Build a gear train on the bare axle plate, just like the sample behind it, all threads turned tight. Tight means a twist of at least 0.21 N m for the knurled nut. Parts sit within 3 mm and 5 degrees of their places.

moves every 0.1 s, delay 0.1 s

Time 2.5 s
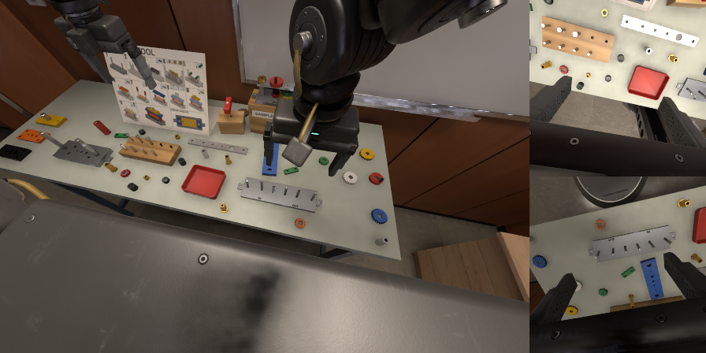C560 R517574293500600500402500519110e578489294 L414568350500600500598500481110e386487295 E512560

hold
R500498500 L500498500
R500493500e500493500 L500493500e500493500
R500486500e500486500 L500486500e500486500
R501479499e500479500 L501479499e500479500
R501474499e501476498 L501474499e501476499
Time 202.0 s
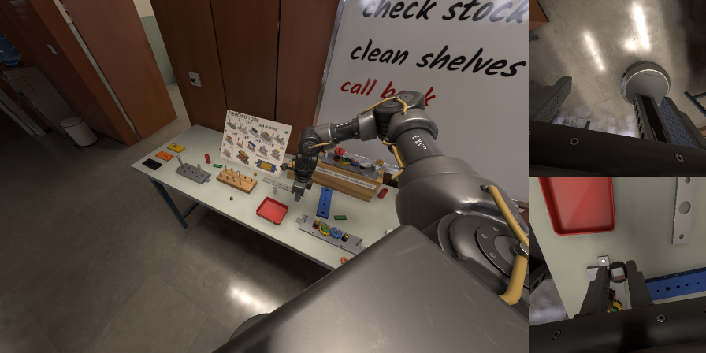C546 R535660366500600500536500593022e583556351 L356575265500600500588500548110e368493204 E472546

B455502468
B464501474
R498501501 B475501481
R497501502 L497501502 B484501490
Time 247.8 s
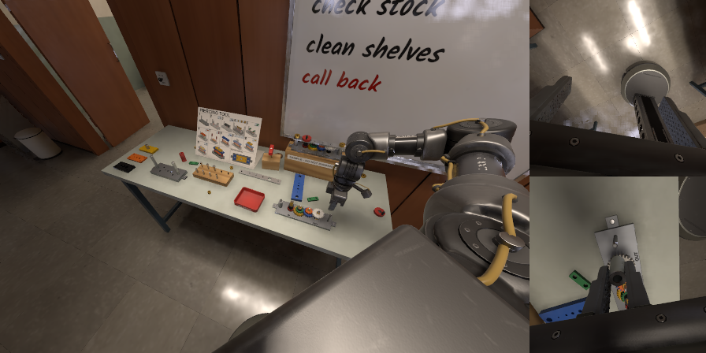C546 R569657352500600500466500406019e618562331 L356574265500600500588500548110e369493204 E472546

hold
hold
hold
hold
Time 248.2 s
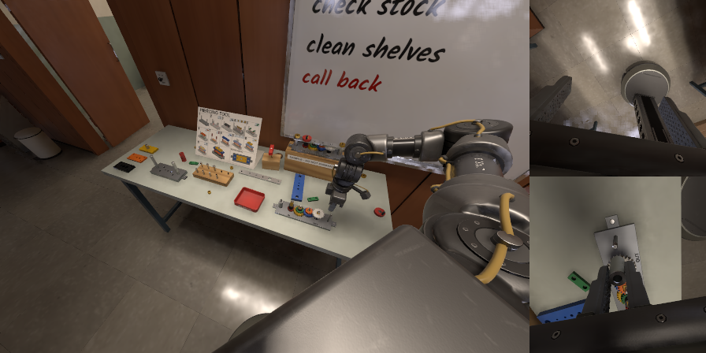C546 R569659352500600500466500406019e618562331 L356574265500600500588500548110e369493204 E472546

R506505498
R511511496
R511514496
R505513498
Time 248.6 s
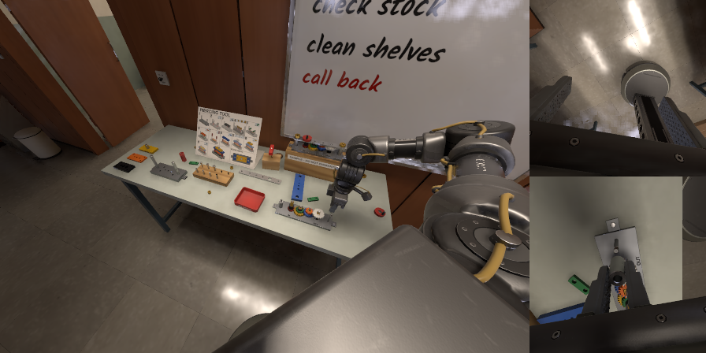C546 R571661351500600500466500406019e620563329 L356574265500600500588500548110e370493204 E472546

R502510499
R499507500
R499505500
R499505500
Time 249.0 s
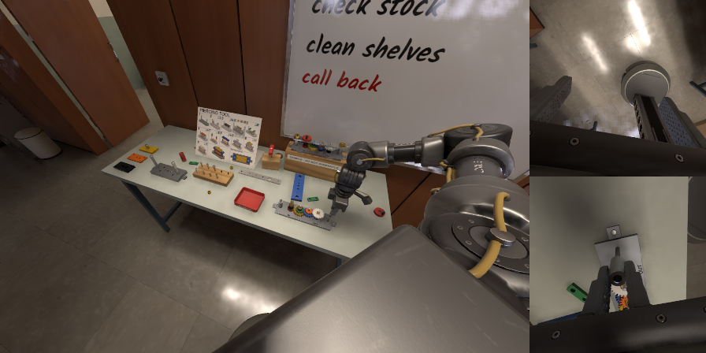C546 R572665351500600500466500406019e619564329 L356574265500600500588500548110e369493204 E472546

hold
hold
hold
hold
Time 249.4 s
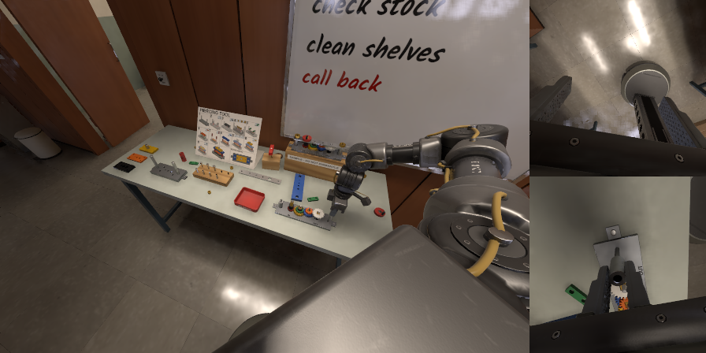C546 R572666351500600500466500406019e619565330 L356574265500600500588500548110e369493204 E472546

R500507500
R500515500
R501520500
R501520500
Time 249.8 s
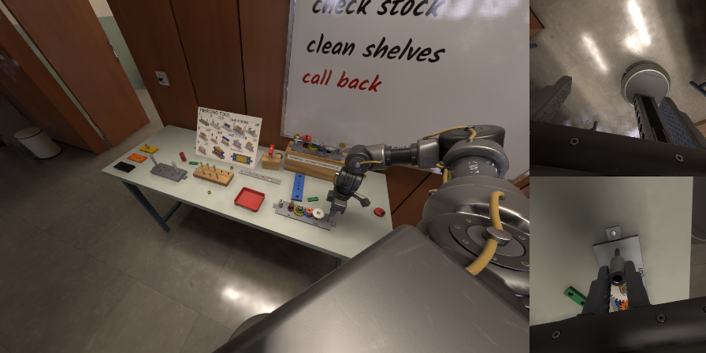C546 R572669351500600500466500406019e618566330 L356574265500600500588500548110e369493204 E472546

R500520500
R500519500
R500515499
R500509500
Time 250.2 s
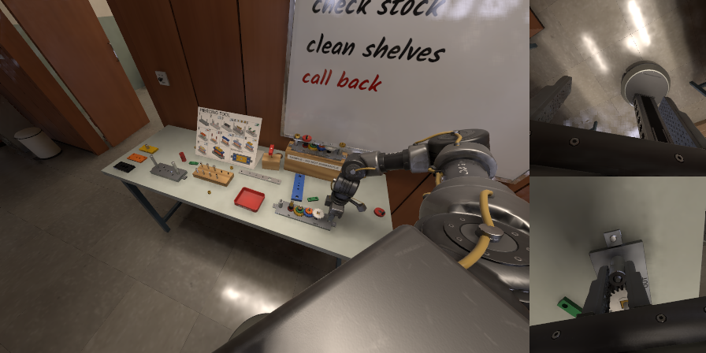C546 R572677351500600500466500406019e616570332 L356574265500600500588500548110e369493204 E472546

R500504500
R500501500
hold
hold
R500500500500500500510
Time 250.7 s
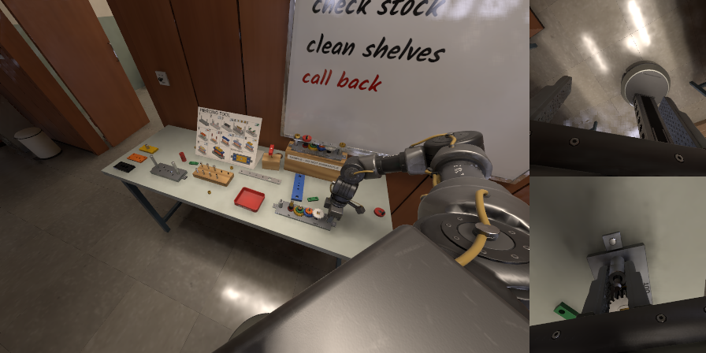C546 R572680351500600500466500406019e615571332 L356574265500600500588500548110e369493204 E472546

hold
hold
hold
R500494500
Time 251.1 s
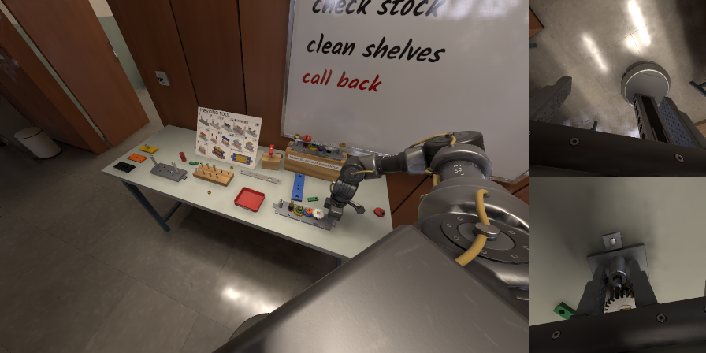C546 R572680351500600500466500406029e615571332 L356574265500600500588500548110e369493204 E472546

R500484500
R499470501
R498458502
R493457512500502500516e501481502
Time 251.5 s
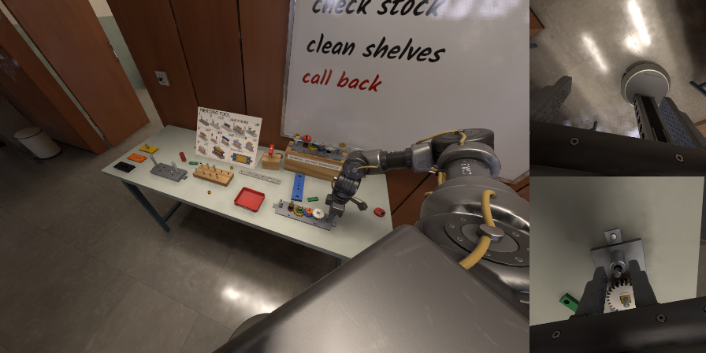C546 R572672351500600500466500406029e617568331 L356574265500600500588500548110e369493204 E472546

R483469528500504500500
R475483542500506500500
R471494549499507500500
R470499552499507500500
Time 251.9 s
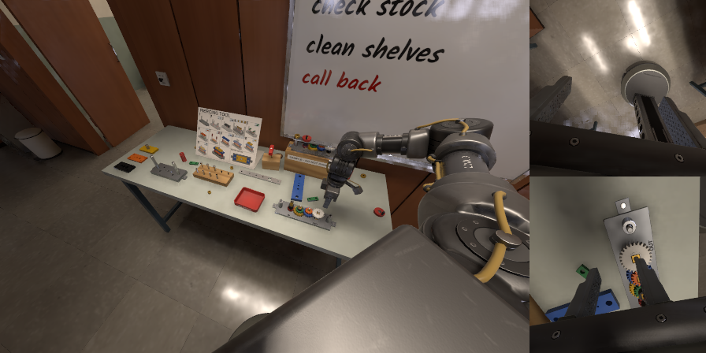C546 R565661363499600500461500408045e613564335 L356574265500600500588500548110e369493204 E472546

R470500552500507499500
R471499549501507499500
R472498547501507500500e453501523
R476499540501506500500e457501518
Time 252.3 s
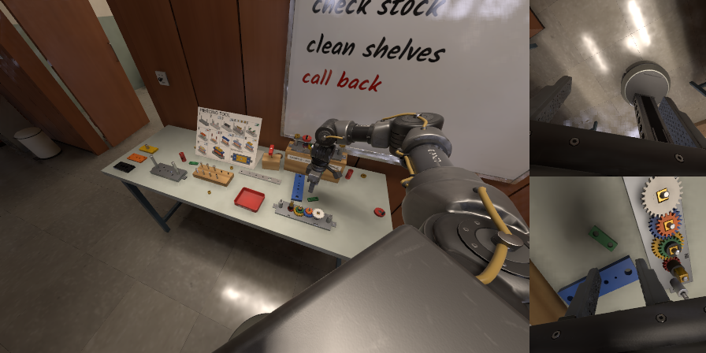C546 R553661383500600499452499413045e596566345 L356574265500600500588500548110e369493204 E472546

R482499531501505500500e465501514
R489500519
hold
hold
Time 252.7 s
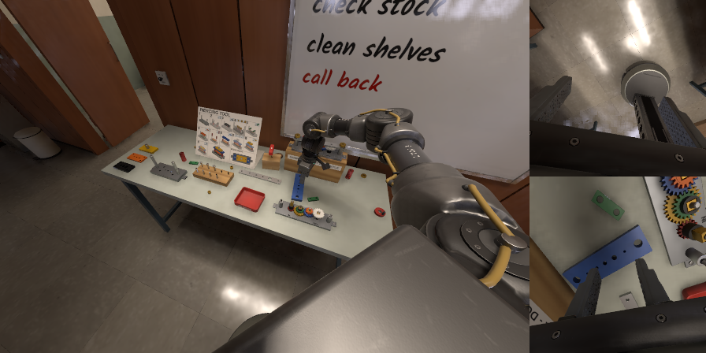C546 R546660394500600500447500415045e581566351 L356574265500600500588500548110e370492203 E472546

hold
R500500500
hold
B501500501
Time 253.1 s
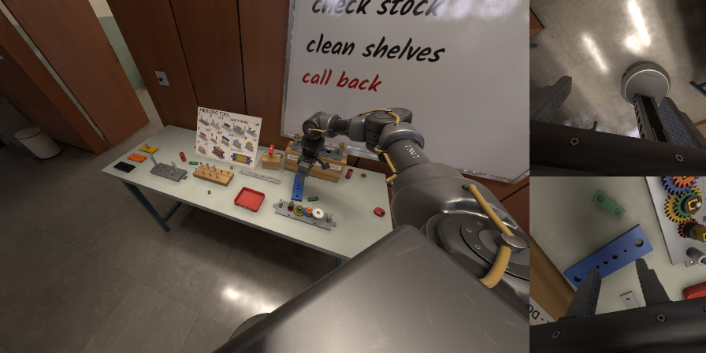C546 R546660394500600500447500415045e581566351 L356574265500600500588500548110e369492204 E472546

B509500508
B523500522
L497501501 B538501533
R494502504 B548501537
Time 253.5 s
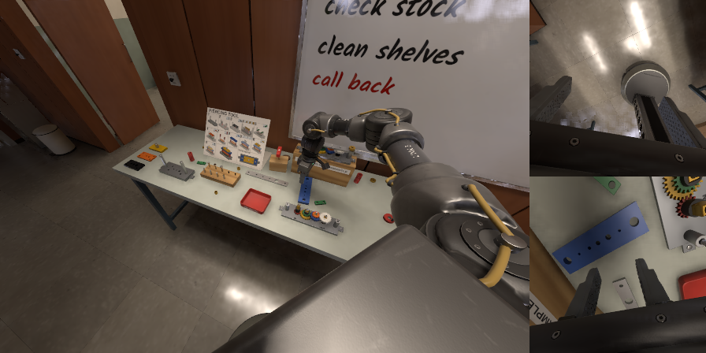C546 R545660395499600501447500415045e582566350 L356573265499600501588500548110e368493206 E472546

B552501541
L498502503 B550501540
B541500535
B526500522
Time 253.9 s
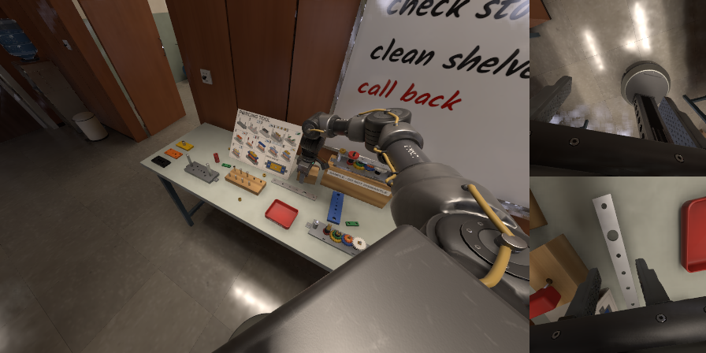C546 R546661393500600500447500415045e585566346 L356574264500600499588500548110e371492201 E472546

R504496494 L504497493
R506497494 L505496494
R506498496 L506496496
hold
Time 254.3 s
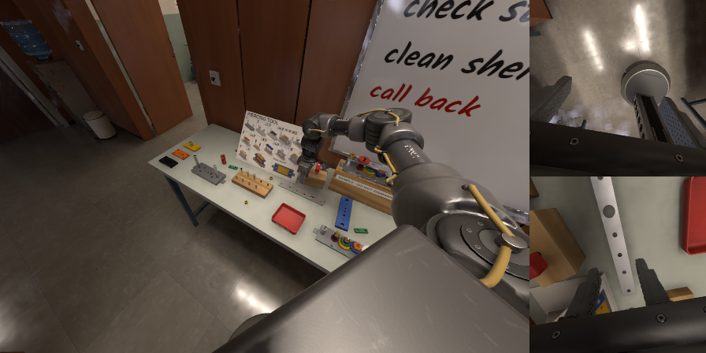C546 R546660394500600500447500415045e581566352 L356574265500600500588500548110e369493204 E472546

hold
hold
hold
hold
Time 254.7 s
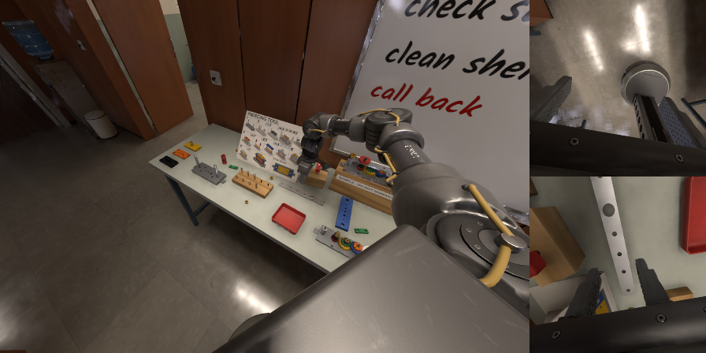C546 R546661394500600500447500415045e582566350 L356574265500600500588500548110e370492203 E472546

hold
hold
hold
R499511501
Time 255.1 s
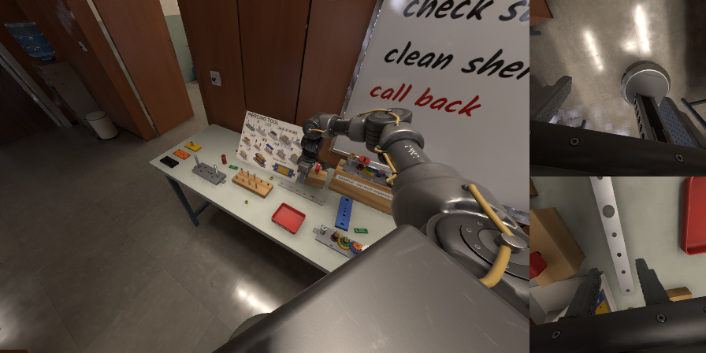C546 R546660394500600500447500415045e580566351 L356573265500600500588500548110e369492204 E472546

R500520501
R501525500
R501521500500501500500
R501513500
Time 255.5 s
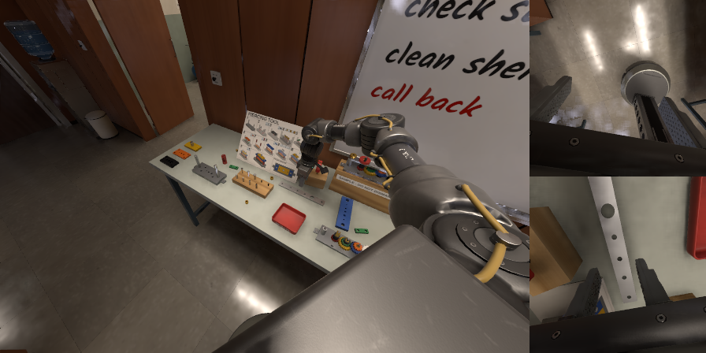C546 R546668394500600500447500415045e579570351 L356574265500600500588500548110e370492204 E472546

R500505500
hold
hold
hold
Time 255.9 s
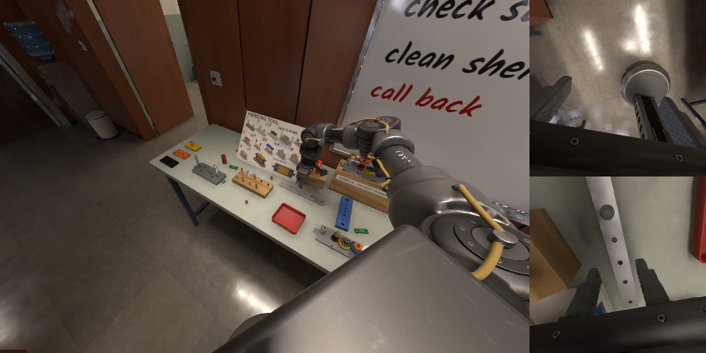C546 R546670394500600500446500416045e578572351 L356574265500600500588500548110e369492204 E472546

R500510500
R500521500500499500500
R500530500
R500530501
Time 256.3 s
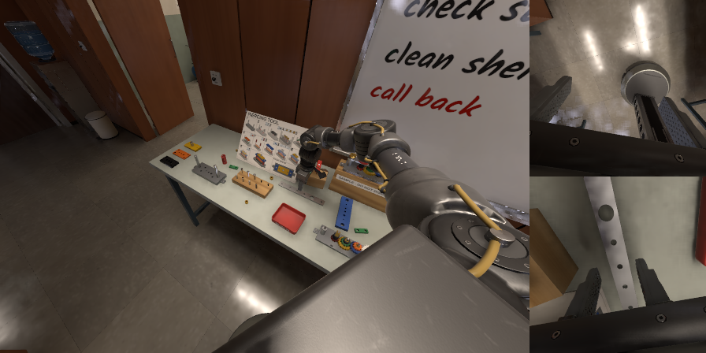C546 R546675394500600500447500415045e576574351 L356574265500600500588500548110e369492204 E472546

R500527500
R501521500
R501515500
R500511500
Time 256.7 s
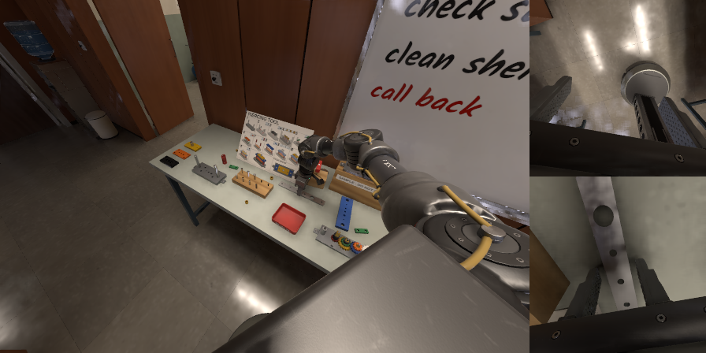C546 R546686394500600500447500415045e571582350 L356574265500600500588500548110e369492204 E472546

hold
hold
R500500501
hold
R500500500
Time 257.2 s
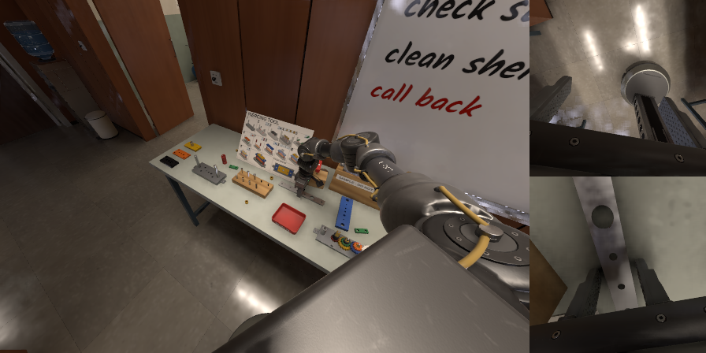C546 R546688394500600500447500415045e570583350 L356574265500600500588500548110e369492204 E472546

R500499500500500500476
hold
hold
hold
hold
